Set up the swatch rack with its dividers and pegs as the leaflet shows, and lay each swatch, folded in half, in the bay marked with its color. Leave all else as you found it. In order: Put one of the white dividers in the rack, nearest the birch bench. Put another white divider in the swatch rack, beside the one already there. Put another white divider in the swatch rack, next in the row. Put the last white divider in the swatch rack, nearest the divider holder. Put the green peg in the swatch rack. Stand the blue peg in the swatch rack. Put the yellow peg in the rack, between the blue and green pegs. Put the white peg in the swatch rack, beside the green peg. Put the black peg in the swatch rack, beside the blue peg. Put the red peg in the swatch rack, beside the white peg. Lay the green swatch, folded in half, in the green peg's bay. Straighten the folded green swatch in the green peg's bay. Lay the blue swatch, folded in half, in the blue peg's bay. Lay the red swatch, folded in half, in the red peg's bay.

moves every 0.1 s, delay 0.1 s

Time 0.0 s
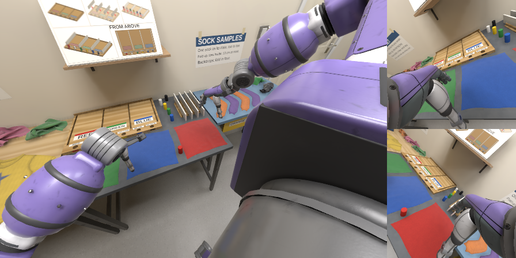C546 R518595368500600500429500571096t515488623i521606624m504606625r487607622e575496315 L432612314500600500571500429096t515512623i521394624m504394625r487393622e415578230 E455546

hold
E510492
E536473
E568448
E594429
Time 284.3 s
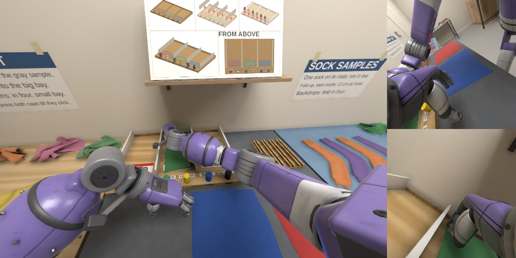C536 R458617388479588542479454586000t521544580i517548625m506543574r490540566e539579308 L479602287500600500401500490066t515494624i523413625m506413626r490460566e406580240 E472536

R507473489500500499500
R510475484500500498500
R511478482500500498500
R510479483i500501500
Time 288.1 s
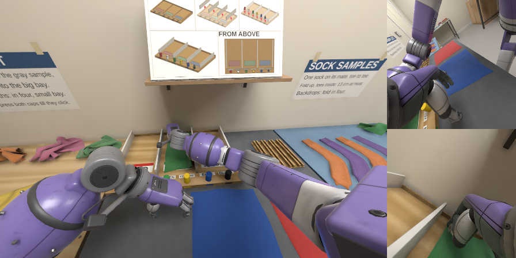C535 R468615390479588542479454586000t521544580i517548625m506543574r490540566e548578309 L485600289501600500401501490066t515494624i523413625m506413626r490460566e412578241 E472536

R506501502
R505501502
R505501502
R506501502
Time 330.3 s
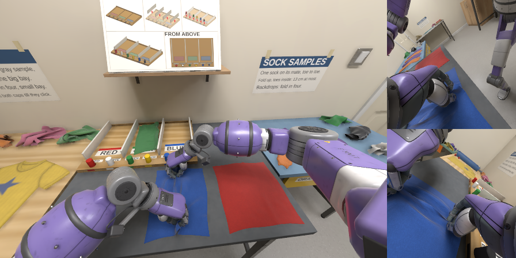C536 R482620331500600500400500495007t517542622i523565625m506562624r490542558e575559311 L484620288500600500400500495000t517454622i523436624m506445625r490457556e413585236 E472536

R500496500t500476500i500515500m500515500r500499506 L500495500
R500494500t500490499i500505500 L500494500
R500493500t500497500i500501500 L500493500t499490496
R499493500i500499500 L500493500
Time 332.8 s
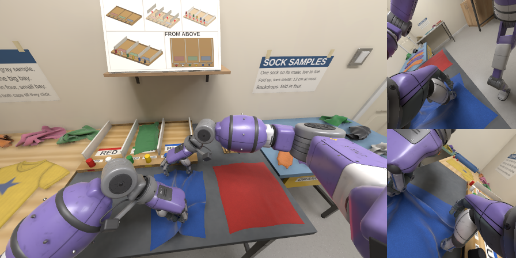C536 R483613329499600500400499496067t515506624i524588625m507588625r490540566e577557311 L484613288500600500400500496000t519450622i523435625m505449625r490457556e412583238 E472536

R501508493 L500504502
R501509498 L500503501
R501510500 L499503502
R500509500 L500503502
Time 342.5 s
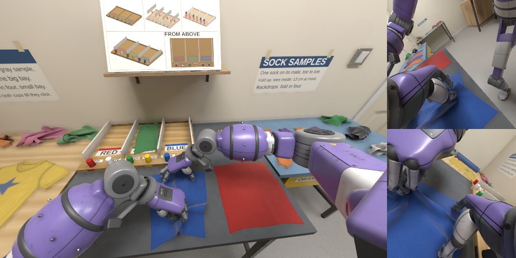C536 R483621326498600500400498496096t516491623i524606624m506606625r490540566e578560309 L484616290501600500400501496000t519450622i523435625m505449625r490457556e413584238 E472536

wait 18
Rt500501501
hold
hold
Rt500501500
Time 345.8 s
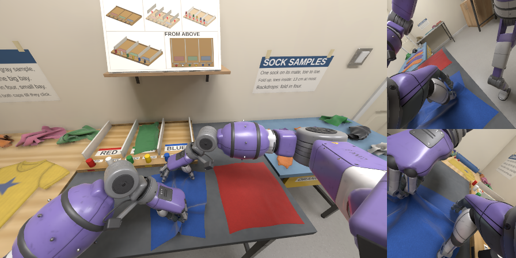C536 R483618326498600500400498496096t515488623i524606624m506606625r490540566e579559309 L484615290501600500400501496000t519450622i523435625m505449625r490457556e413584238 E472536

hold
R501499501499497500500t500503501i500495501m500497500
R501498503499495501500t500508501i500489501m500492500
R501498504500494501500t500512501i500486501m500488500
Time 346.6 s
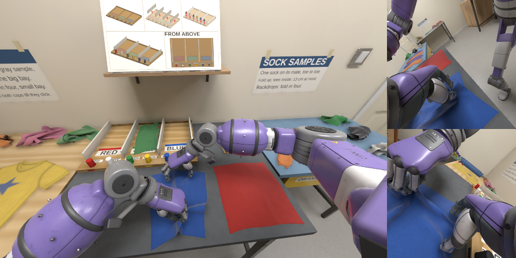C536 R484617327497600499401497487070t515504624i524590625m506589625r490540566e578559310 L484615290501600500400501496000t519450622i523435625m505449625r490457556e413584238 E472536

Rt500507500i500496500m500499500r500500499
Rt500502500i500498500m500498500r500501500
Rt500505500i500498500m500497500r500500499
Rt500498500r500500501
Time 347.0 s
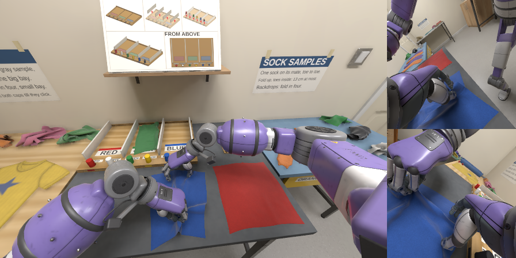C536 R484617327497600499401497487063t515509624i524586625m506587625r490540566e578559310 L484616290501600500400501496000t519450622i523435625m505449625r490457556e413584238 E472536

hold
hold
hold
Rr500500499
R500501501
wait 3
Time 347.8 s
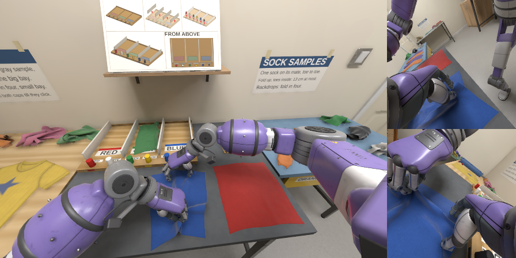C536 R484617327497600499401497487064t515507624i524586625m506586625r490540566e578559310 L484616290501600500400501496000t519450622i523435625m505449625r490457556e413584238 E472536

R500503499
R500505499
R500506500
R500506500
R501504499
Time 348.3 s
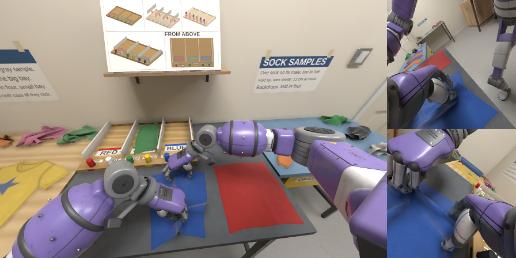C536 R484618327497600499401497487064t515507624i524586625m506586625r490540566e578559310 L484616290501600500400501496000t519450622i524435625m505449625r490457556e413584238 E472536

hold
hold
hold
R500501500
hold
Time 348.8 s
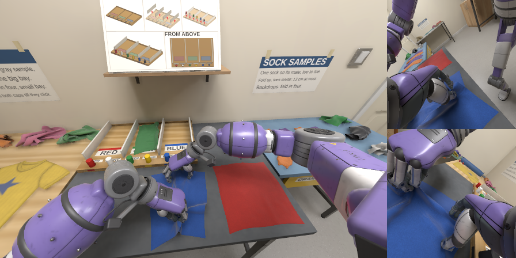C536 R484620327497600499401497487064t515507624i524586625m506586625r490540566e578560309 L484616290501600500400501496000t519450622i524435625m505449625r490457556e413584238 E472536

R499502500
R499502500
R500502500
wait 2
Rt500505500i500495500m500495500
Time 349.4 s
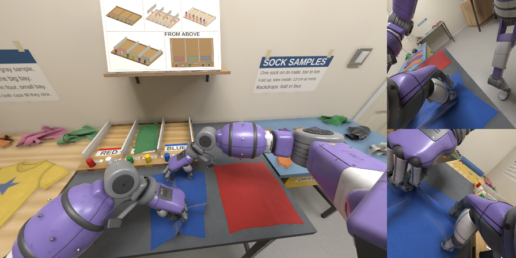C536 R484620327498600499401498487064t515507624i524586625m506586625r490540566e577560310 L484616290501600500400501496000t519450622i524435625m505449625r490457556e413584238 E472536

hold
Rt500505500i500495500m500495500
R500502500t500505500i500495500m500495500
Rt500506500i500495500m500495500
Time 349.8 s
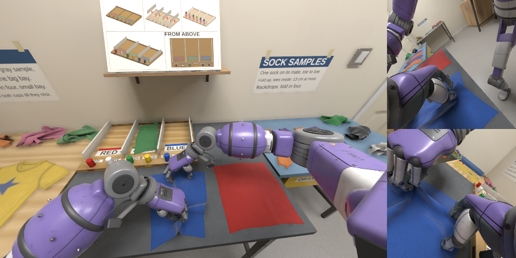C536 R484620327498600499401498487058t515508624i524581625m506581626r490540566e577560310 L484616290500600500400500496000t519450622i524435625m505449625r490457556e413584238 E472536

Ri500495500m500495500
Ri500495500m500495500
Ri500495500m500495500
R499502500500499501500t500501500i500495500m500495500
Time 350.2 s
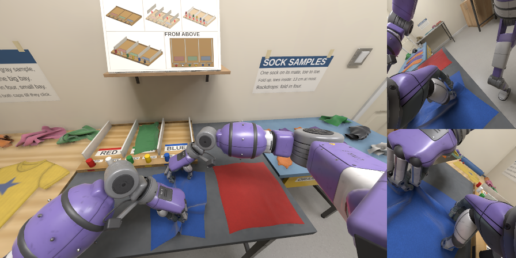C536 R484620327498600499401498487051t515508624i524574626m506575626r490540566e577560310 L484616290500600500400500496000t519450622i524435625m505449625r490457556e413584238 E472536

R499501500i500495500m500495500
Ri500494500m500495500
R500502500i500494500m500494500
Ri500494500m500494500
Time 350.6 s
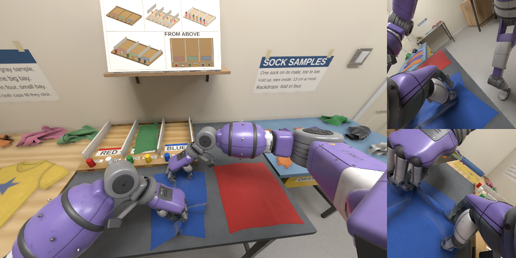C536 R484620327498600500401498486046t515507624i524568626m506568626r490540566e577560310 L484616290501600500400501496000t519450622i524435625m505449625r490457556e413584238 E472536

Ri500494500m500494500
Ri500494500m500494500
Ri500494499m500494499
Ri500493499m500494499
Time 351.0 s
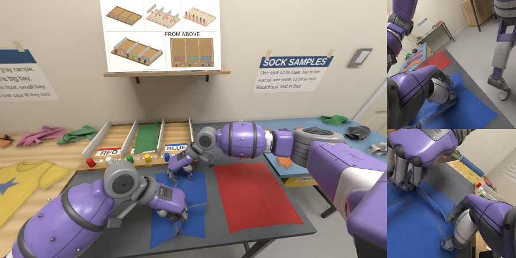C536 R484620327498600500401497486039t515507624i524561626m506561626r490540566e577560310 L484616290501600500400501496000t519450622i524435625m505449625r490457556e413584238 E472536

Ri500494500m500494500
Ri500496500
Ri500495500m500495500
Ri500494499m500494499
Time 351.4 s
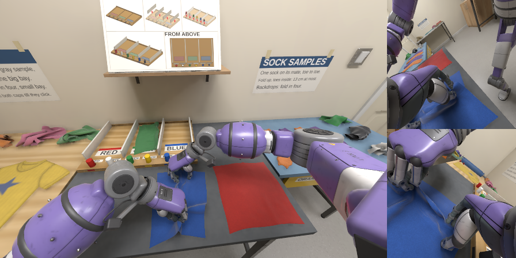C536 R484620327497600500401497486033t515507624i524555626m506555626r490540566e577560310 L484616290501600500400501496000t519450622i524435625m505449625r490457556e413584238 E472536

Ri500494499
Ri499494499m500495500
Rt500508500i499499500m501500500
Rt500516499i498497498m500497498r500500499
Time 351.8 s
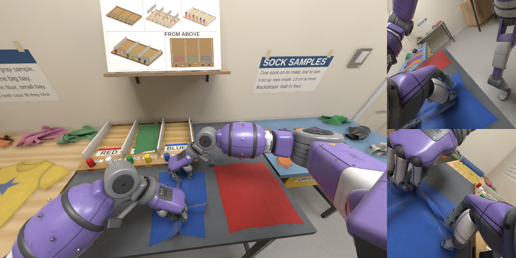C536 R484620327497600500401497486026t515508624i524549625m506549625r490540566e577560309 L484616290501600500400501496000t519450622i524435625m505449625r490457556e413584238 E472536

Rt501524498i498493497m499493496r500500497
Rt501527496i498493497m498491496
Rt502523496i499495498m499492497r500500497
R499501500t501514497r500500497
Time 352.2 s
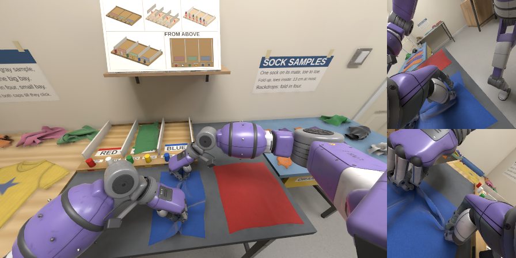C536 R484620327498600500401497486000t516527623i521540622m505542622r490540563e577560309 L483616290500600500400500496000t519450622i524435625m505449625r490457556e413584238 E472536

R500501500t501514497
Rt501515497i499498499r500500497
Rt500515496r500501497
hold
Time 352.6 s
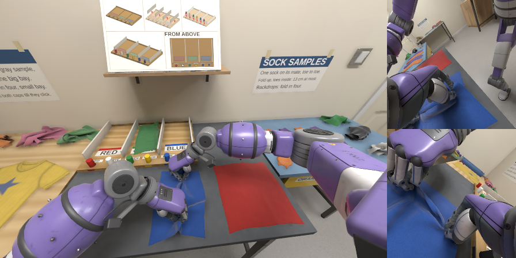C536 R484620327497600500401497486000t516529623i522542623m506541622r490540560e577560309 L484615290500600500400500496000t519450622i524435625m505449625r490457556e413584238 E472536

Rt500515496r500501498
Rr500501498
hold
Rr500501499
Rr500501499 L500502500
L500504499
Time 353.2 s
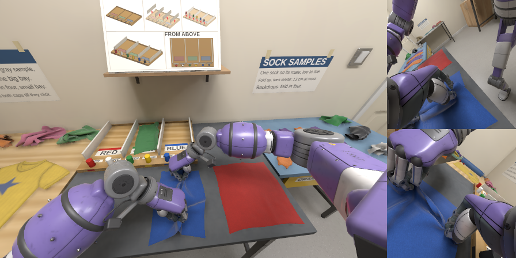C536 R484620327497600499401497486000t516529623i522542623m506541622r490542556e578560309 L484616290500600500400500496000t519450622i524435625m505449625r490457556e413584238 E472536

R499502500 L500506498
L500506498
L500506498
L499507498500499501500
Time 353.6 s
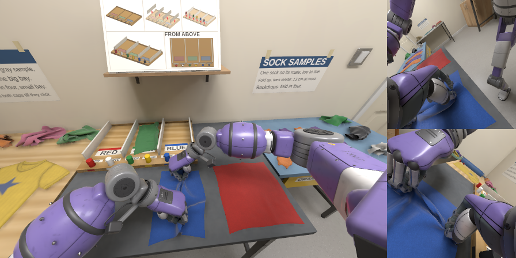C536 R484620327497600499401497486000t516529624i522542623m506541622r490543555e577560309 L484618289501600500400501496000t519450622i524435625m505449625r490457556e413585237 E472536

L499505499
hold
L500501500
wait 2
Rt500510498i500501501m500503502r500500501
Rt499490503i505526507m502527508r500499505
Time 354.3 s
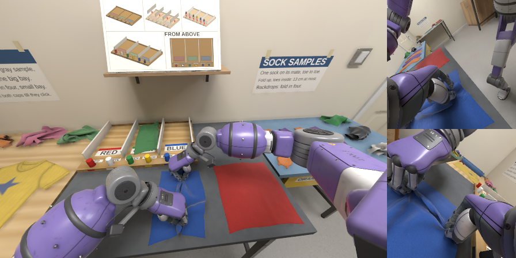C536 R484620327497600499401497486000t516529624i522542623m506541622r490543555e577560309 L484620289500600500400500495000t519450622i524435625m505449625r490457556e413585236 E472536

Rt499470502i506551505m501555506r500497507
Rt499461500i504557501m501559501r500499506
Rt499461496i497543495m498551496r500499506
Rt500469492i495525493m498536492
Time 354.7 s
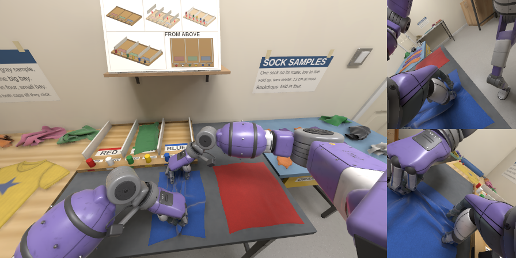C536 R484620327497600500401497486061t516508627i527586629m507582628r490541562e577560310 L484620288500600500400500495000t519450622i524435625m505449625r490457556e413585236 E472536

Rt500476491i497509497m498514495
Rt501482493i499503499m500504499
Rt500498499m501495502
Rt500509504m501493503
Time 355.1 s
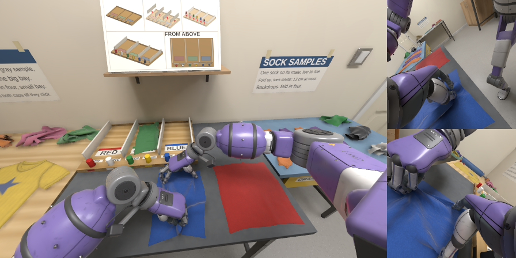C536 R484621327497600499401497486096t515476618i523608623m505615622r490540566e577560309 L484620288500600500400500495000t519450622i524435625m505449625r490457556e413585236 E472536

Rt499511504i500499500m501493502
R500501500
R500502500t500505502
R500502500i501499500
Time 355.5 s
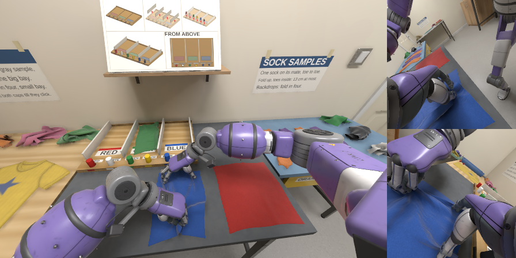C536 R484621327497600499401497486096t515485622i523607624m506607625r490540566e578560309 L484620288500600500400500495000t519450622i524435625m505449625r490457556e413585236 E472536

R500503500t500504502i501499501
R500502501m500499501
Rt500506502
Rm499498501
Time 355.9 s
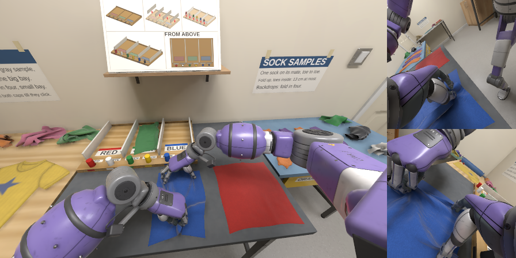C536 R484621327497600499401497486096t515485622i524606624m507608625r490540566e577561309 L484620288500600500400500495000t519450622i524435625m505449625r490457556e413585236 E472536

R499502501t500506502
hold
Rt500507502m499498501
R499502502
Rt499507502i499500500m498497500
hold
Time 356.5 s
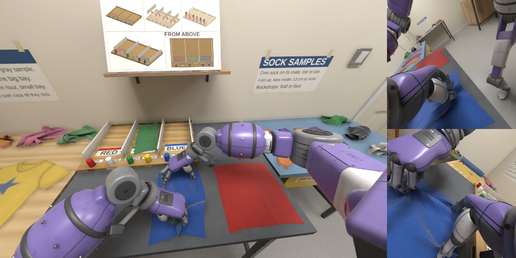C536 R484621327497600499401497486096t516487623i524606624m507607626r490540566e577561310 L484620288500600500400500495000t519450622i524435625m505449625r490457556e413585236 E472536

R500502502
R500501502t498507502
hold
hold
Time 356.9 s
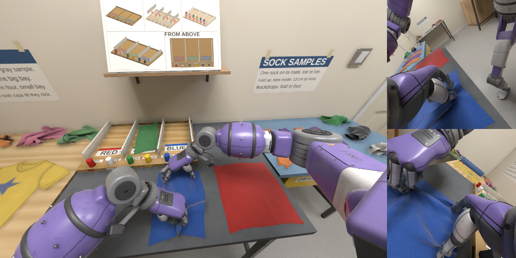C536 R484621328498600499401497486096t517488623i523606624m505605625r490540566e577561310 L484620289500600500400500495000t519450622i524435625m505449625r490457556e413585236 E472536

R499502501t497505501m500500501
hold
R499501502t496505501
Rm500501500
R499502502t497503501
hold
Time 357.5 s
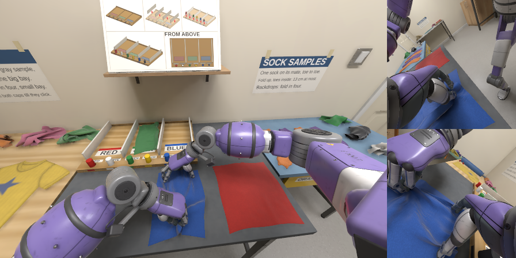C536 R484621328497600499401497486096t516490624i523606624m506605626r490540566e577561310 L484620288500600500400500495000t519450622i524435625m505449625r490457556e413585236 E472536

Rm500502500
R499501502t496502500m500502499
Rt496501500
R499502502m500502499
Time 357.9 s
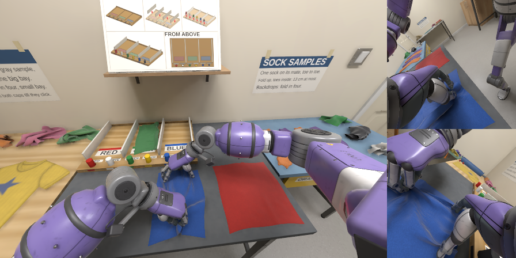C536 R483621328498600499401498487096t516490624i523606624m506606626r490540566e576561310 L484620289500600500400500495000t519450622i524435625m505449625r490457556e413585236 E472536

Rt497500500m500501500
Rm500500501
hold
Rt496500499m500499500
hold
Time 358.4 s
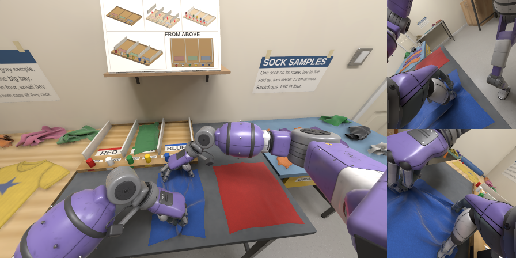C536 R483621329497600499401497487096t515489623i523606624m507607626r490540566e576561310 L484620289500600500400500495000t519450622i524435625m505449625r490457556e413585236 E472536

Rt497499500
hold
hold
Rt499499500
hold
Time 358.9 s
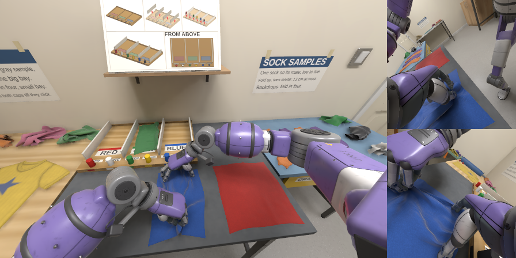C536 R483621329497600499401497486096t514488623i523606624m506607625r490540566e576561310 L484620288500600500400500495000t519450622i524435625m505449625r490457556e413585236 E472536

Rt499499499
Rt500499499
R501502500
R500497500m499499500
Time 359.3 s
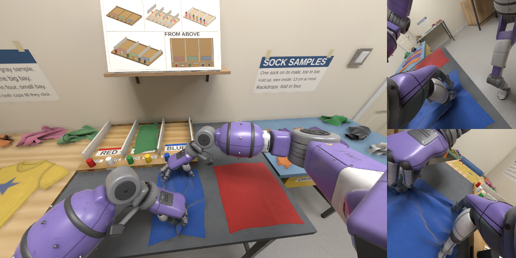C536 R483621329497600499401497486096t514488623i523606624m507607625r490540566e576561310 L484620288500600500400500495000t519450622i524435625m505449625r490457556e413585236 E472536

R501493500
R502488501500501501500t501500500
R505485502500501504500t501500501
R508486503500501506500m501501500
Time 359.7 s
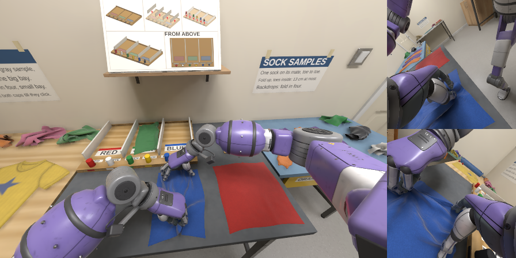C536 R484618329497600499401497487096t514488622i523606624m506606625r490540566e577560310 L484620288500600500400500495000t519450622i524435625m505449625r490457556e413585236 E472536

R510491504499502508500
R510498504498502509500
R511502504499501509500
R509506503499501507500
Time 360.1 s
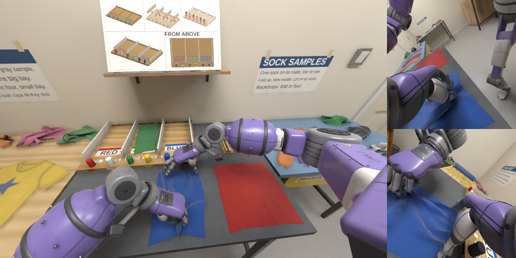C536 R487614330485599499402485489096t515488623i523606624m507607625r490540566e584558306 L484620288500600500400500495000t519450622i524435625m505449625r490457556e413585236 E472536

R504510502
R501510501
hold
R500501500
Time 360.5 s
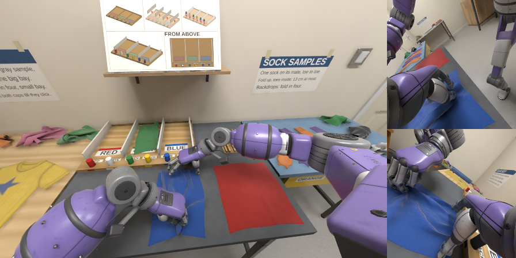C536 R489617331479598498403479491096t515488623i523606624m507607625r490540566e586560304 L483620288500600500400500495000t519450622i524435625m505449625r490457556e413585236 E472536

hold
hold
R500501500
hold
R500501499
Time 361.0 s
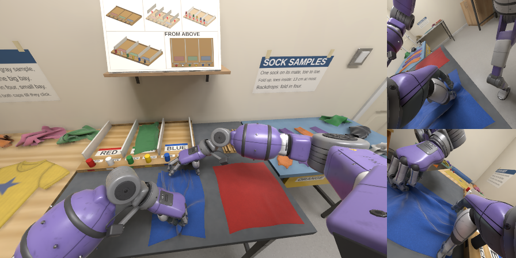C536 R489618331479598498403479490096t515488623i523606624m507607625r490540566e586560304 L484620288500600500400500495000t519450622i524435625m505449625r490457556e413585236 E472536

R500501500
R501502500
R503502501
R505502501
R507502501
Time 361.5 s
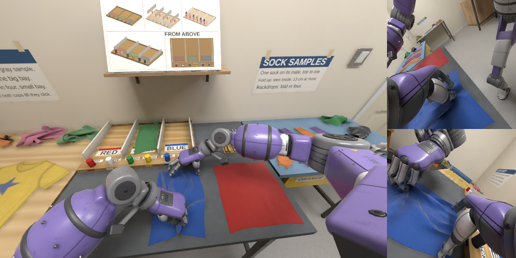C536 R490618331479598498403479491096t515489623i523606624m507607625r490540566e586560304 L484620288500600500400500495000t519450622i524435625m505449625r490457556e413585236 E472536

R507502501
R506501501t500497499
R506501501
R506501502t501497499
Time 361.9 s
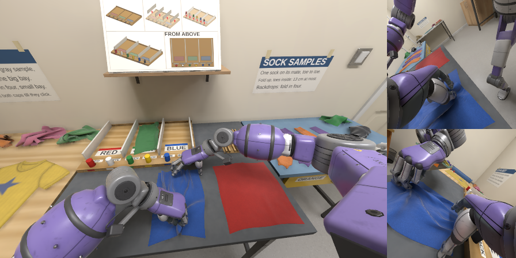C536 R492618332480598498403479491096t515488623i523606624m507607625r490540566e588560303 L484620288500600500400500495000t519450622i524435625m505449625r490457556e413585236 E472536

R506501502
R506501501
R506502501
R506502501t500499500
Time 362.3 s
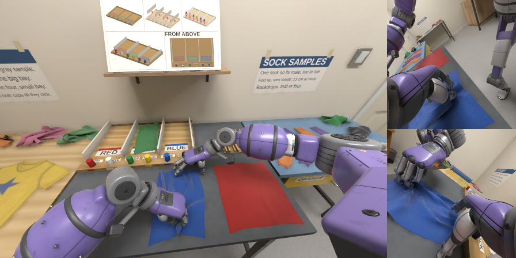C536 R495618332479598498403479491096t516487623i523606624m507607625r490540566e590559302 L484620288500600500400500495000t519450622i524435625m505449625r490457556e413585236 E472536

R506502501
R507502501t499497499
R507502501t499495498
R507502501t499494498
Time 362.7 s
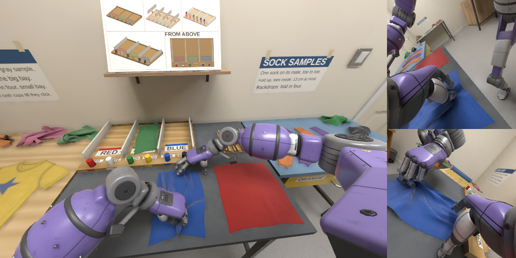C536 R497618333480598498403480490096t516490624i523606624m507607625r490540566e591558302 L484620289500600500400500495000t519450622i524435625m505449625r490457556e413585236 E472536

R505501501t499495498
hold
hold
hold
R500495500
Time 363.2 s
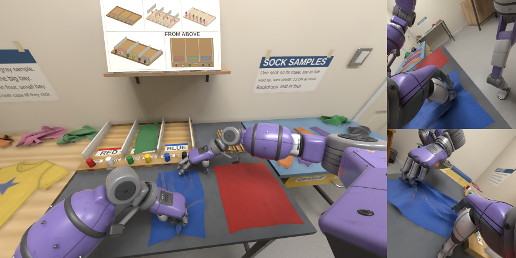C536 R499618333480598498403480491096t515486622i523606624m507607625r490540566e592558301 L484620288500600500400500495000t519450622i524435625m505449625r490457556e413585236 E472536

R499489500500500500500t500499500
R494486500501500497500t500501500
R488488499501500494500t501502501
R483492498501500492500t501502501
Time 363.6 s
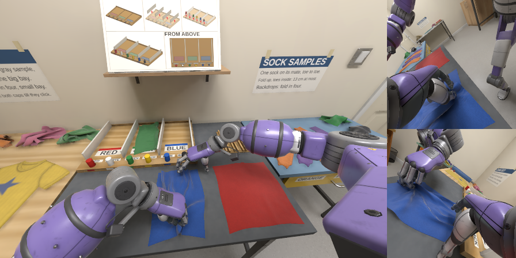C536 R497614333483598499402483490096t515485622i523606624m507607625r490540566e592557301 L484620288500600500400500495000t519450622i524435625m505449625r490457556e413585236 E472536

R481497498501500491500
R480499498501500491500t500501500
R481499498501500491500
R481499498501500490500
